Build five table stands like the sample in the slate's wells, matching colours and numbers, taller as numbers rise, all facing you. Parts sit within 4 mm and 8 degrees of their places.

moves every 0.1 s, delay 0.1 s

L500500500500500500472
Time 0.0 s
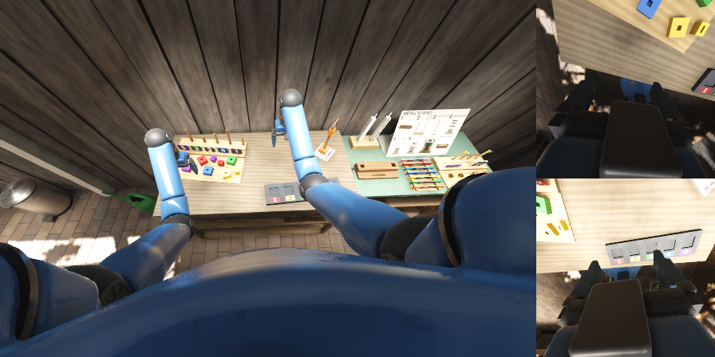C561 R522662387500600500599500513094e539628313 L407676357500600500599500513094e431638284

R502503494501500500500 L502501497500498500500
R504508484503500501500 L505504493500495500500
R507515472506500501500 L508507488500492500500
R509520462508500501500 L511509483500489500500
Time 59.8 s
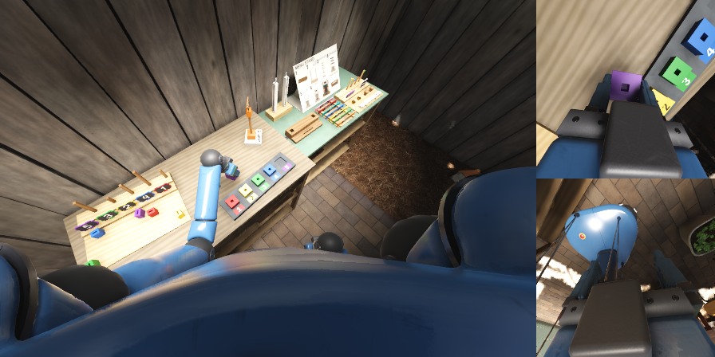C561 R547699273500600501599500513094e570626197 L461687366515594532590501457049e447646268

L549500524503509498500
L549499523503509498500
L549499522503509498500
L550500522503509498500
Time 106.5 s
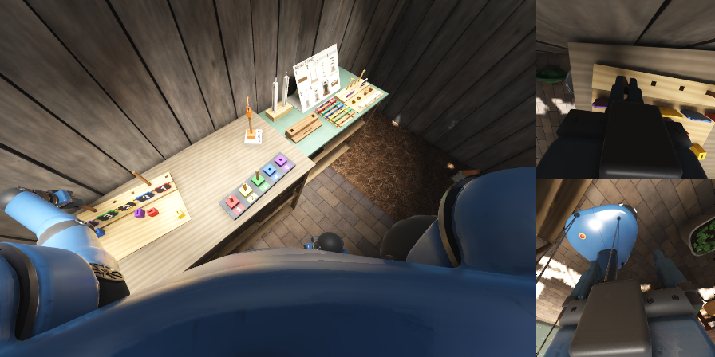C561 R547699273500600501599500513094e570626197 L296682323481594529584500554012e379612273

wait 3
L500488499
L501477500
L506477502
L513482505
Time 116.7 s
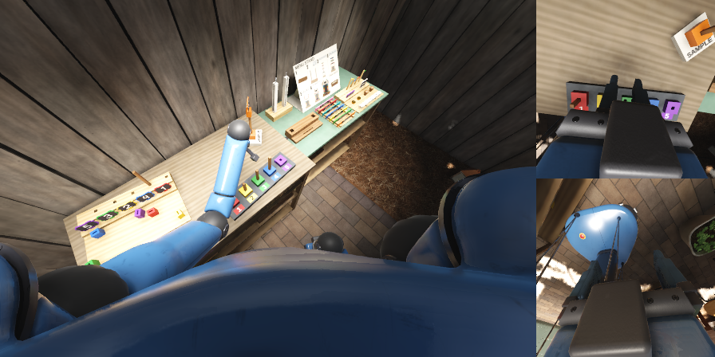C561 R547699273500600501599500513094e570626197 L462665374478594526575499566029e456638286

L449501492
L450501492500502500500
L450501492
L450501491500502501500
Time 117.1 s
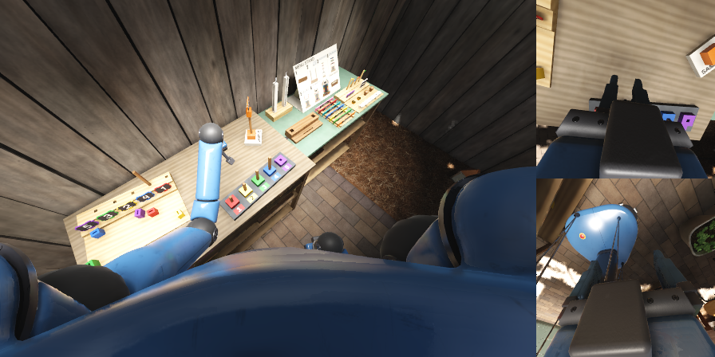C561 R547699273500600501599500513094e570626197 L440665371478594527577499563029e448641281

L449501491500502501500
L449500491500502500500
L449500491
L449500491500502501500
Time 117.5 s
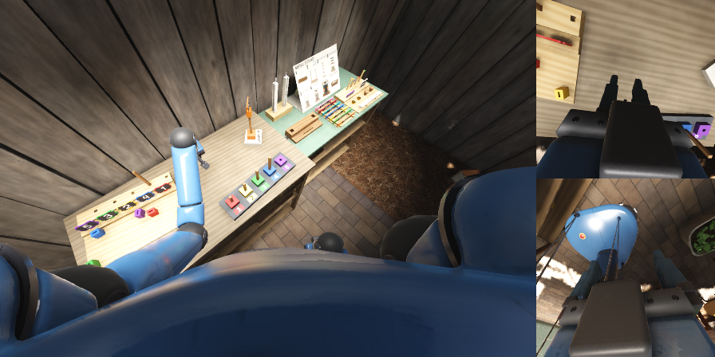C561 R547699273500600501599500513094e570626197 L417665367479594528579499561029e440642278

L450500491
L450499491500502500500
L450497492
L449496492500502500500
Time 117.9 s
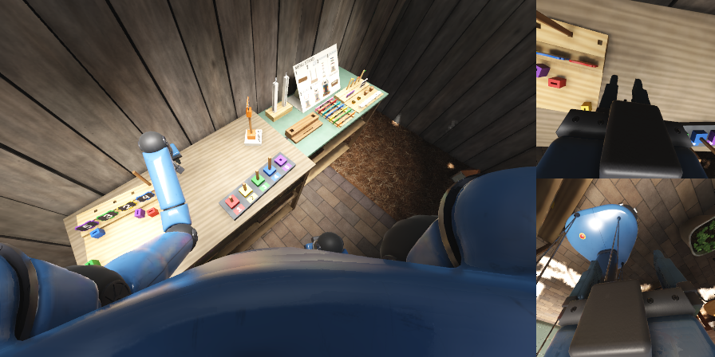C561 R547699273500600501599500513094e570626197 L395666363480594528581500558029e432641277

L449496492
L450495492500502501500
L451496492
L452497492500501500500
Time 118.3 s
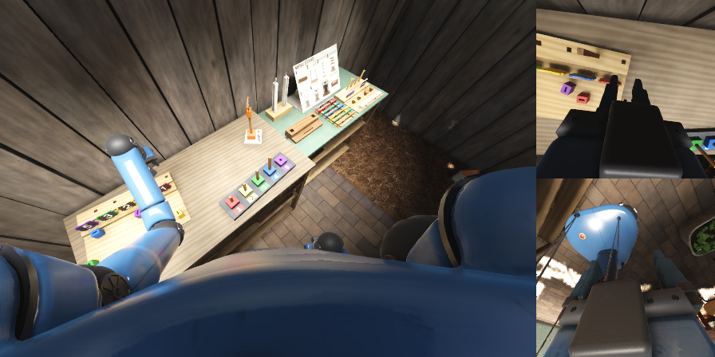C561 R547699273500600501599500513094e570626197 L372664360481594529583500556029e422638280

L458499494500502500500
L466502495
L478506496
L488507498
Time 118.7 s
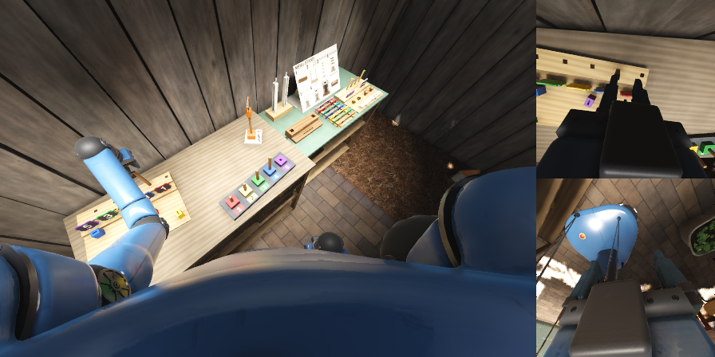C561 R547699273500600501599500513094e570626197 L354664358482594529584499554029e413633282

L496505499
hold
hold
hold
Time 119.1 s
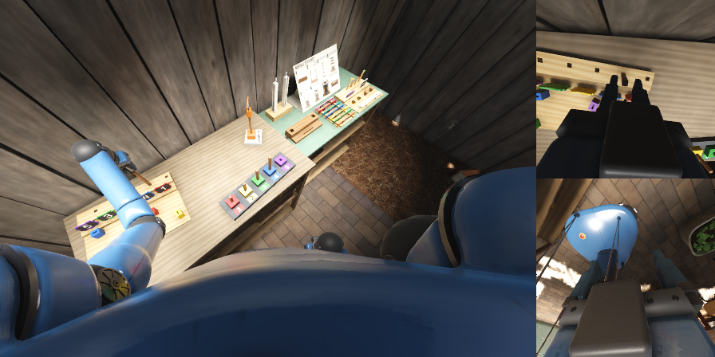C561 R547699273500600501599500513094e570626197 L350666357482594529584500554029e411633281

hold
L500509501499501500500
L501518501
L501521501
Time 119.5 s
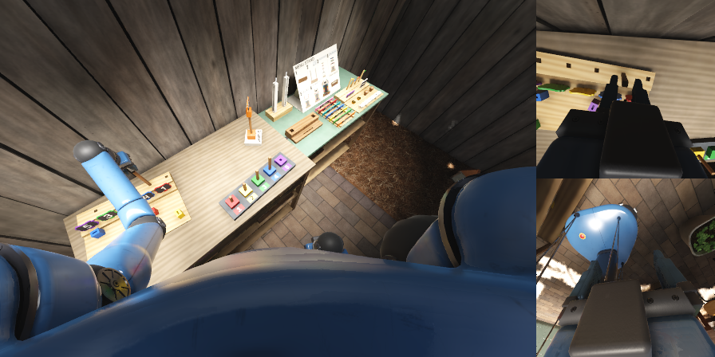C561 R547699273500600501599500513094e570626197 L350669357482594529585500553029e411633282

L500518500
L500513500
L500509500
hold
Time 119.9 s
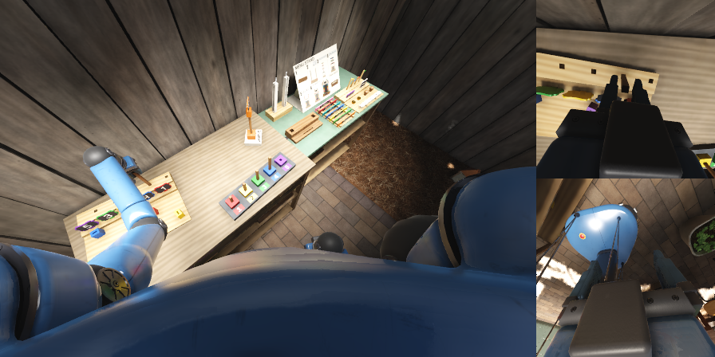C561 R547699273500600501599500513094e570626197 L350676357482594529585500553029e412634281

hold
L500499500500500500472
hold
hold
hold
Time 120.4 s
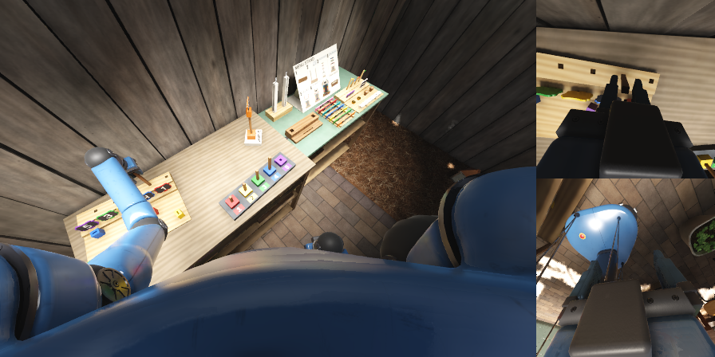C561 R547699273500600501599500513094e570626197 L350677357482594529585500553029e412634280

hold
hold
hold
hold
L500489500
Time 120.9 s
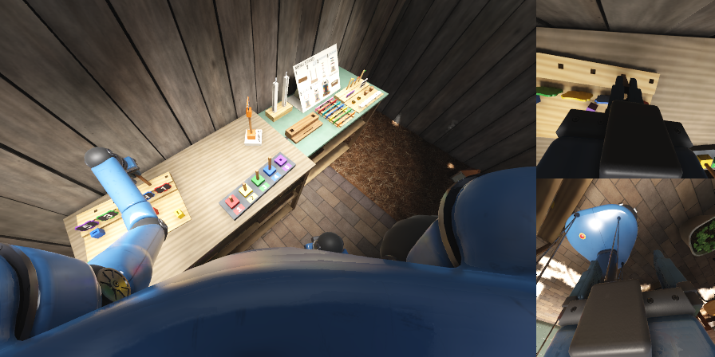C561 R547699273500600501599500513094e570626197 L350677357482594529585500553012e412634280

L501479500
L505478501
L511484502500502500500
L524489505500506500500
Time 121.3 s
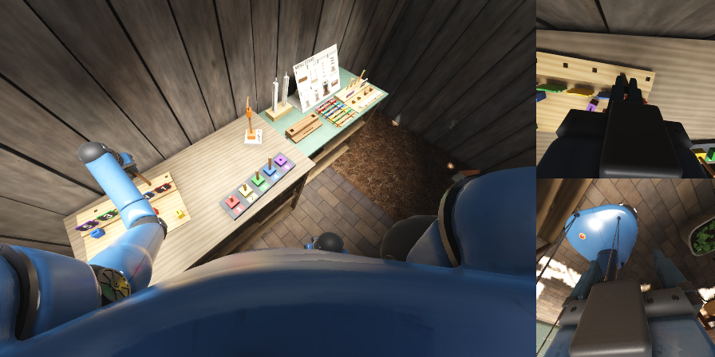C561 R547699273500600501599500513094e570626197 L352669358482594529585500553012e412634281

L536492508500509500500
L545494510500510500500
L550496511500511500500
L552497511500512500500
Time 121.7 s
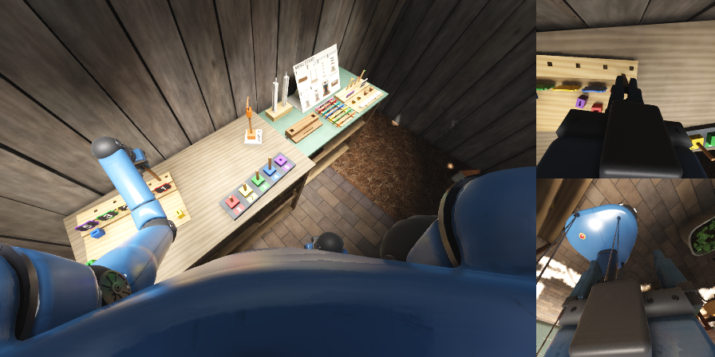C561 R547699273500600501599500513094e570626197 L369666361485594531591501541012e418636280

L552498511499513499500
L552499511500512499500
L551498512500512500500
L552498511500512500500
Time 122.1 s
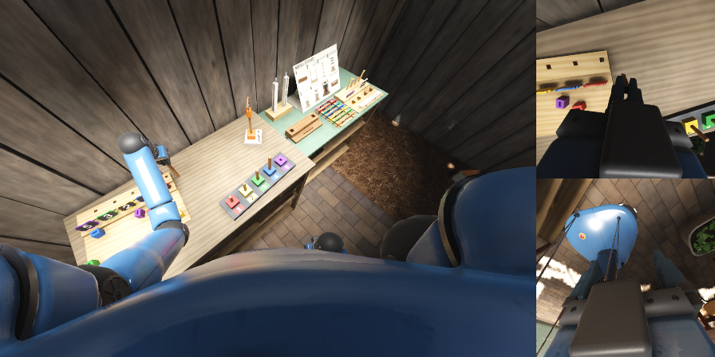C561 R547699273500600501599500513094e570626197 L392665366491594533597501523012e427639279

L552498511500512499500
L552498511500512499500
L552498511500512500500
L552498511500513500500
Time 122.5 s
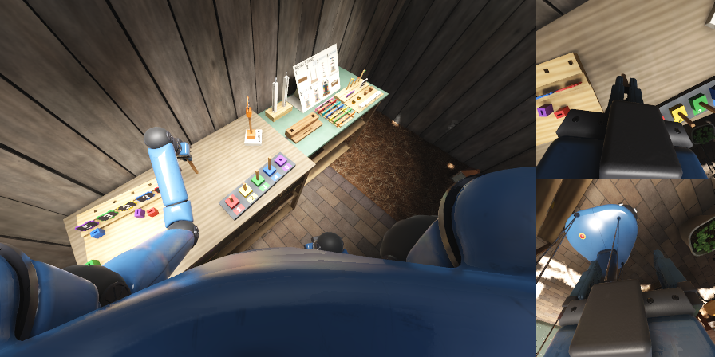C561 R547699273500600501599500513094e570626197 L415664370498594534600501505012e434641280

L551498511500513499500
L551498511500512499500
L552498511500512500500
L552497511500512500500
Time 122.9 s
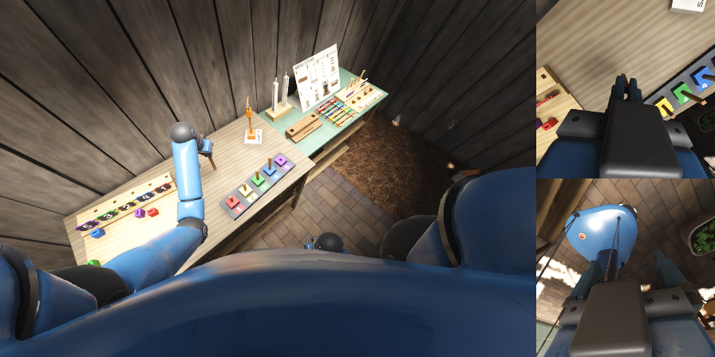C561 R547699273500600501599500513094e570626197 L438663375504594533599501486012e441640282

L552497511500512499500
L551498510500512499500
L551498510500512500500
L551498510500512500500
